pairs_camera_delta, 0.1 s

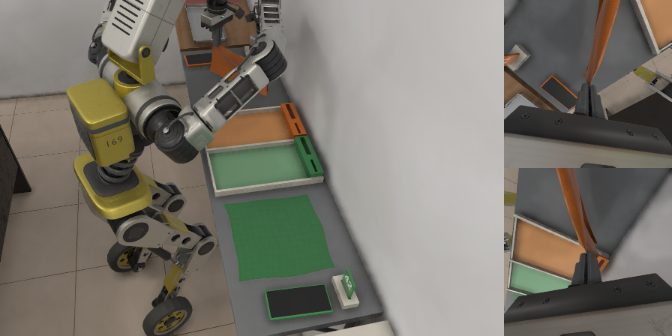R 39 -339 1442, -6 68 73, 62 -55 56, 2. L -122 -438 1523, -6 67 74, -62 55 -55, 2. Base. Camera 1845, 6 -68 -73

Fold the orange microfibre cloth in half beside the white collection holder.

R: position x=+5 y=+1 z=-3 rotation rx=+0.5 ry=-6.4 rz=-6.9 grip=-2 | L: position x=-14 y=+21 z=-24 rotation rx=+0.1 ry=-6.6 rz=-7.5 grip=-2 | base forward=+0 left=+0 turn_left=+0.0
